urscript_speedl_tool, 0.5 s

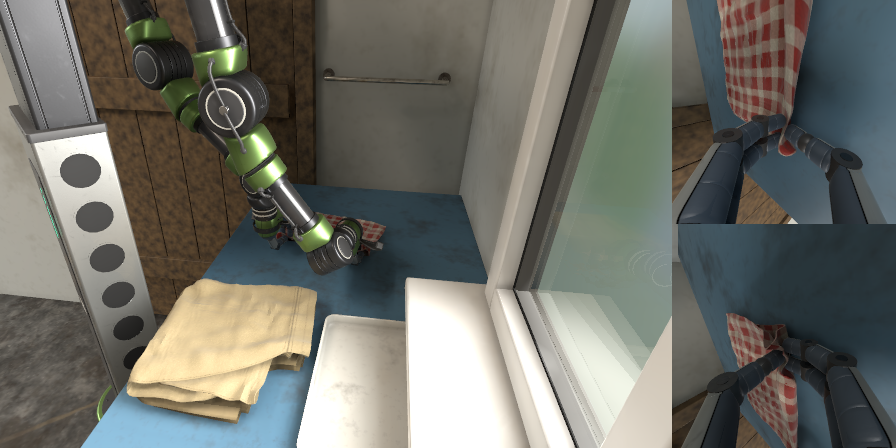R 65 572 897, 23 72 65, -25 69 -68, 0, tips 0 -7 143, 12 7 145, -12 6 146. L -132 571 968, 24 72 65, -25 69 -68, 0, tips 0 9 144, 12 -7 146, -12 -7 146. Base. Camera 597, 1 48 88, 100 -2 0

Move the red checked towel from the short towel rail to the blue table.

speedl(in_tool([0.001, -0.004, -0.005, 0.00, 0.00, 0.00]), a=5) # right
rq_move(203) # right
set_thumb([0.000, -0.039, 0.008]) # right
set_index([0.000, 0.038, 0.006]) # right
set_middle([0.000, 0.038, 0.005]) # right
speedl(in_tool([0.001, -0.004, -0.004, 0.00, 0.00, 0.00]), a=5) # left
rq_move(203) # left
set_thumb([0.000, 0.038, 0.008]) # left
set_index([0.000, -0.042, 0.006]) # left
set_middle([0.000, -0.039, 0.005]) # left
set_base([0.000, 0.000, 0.000])
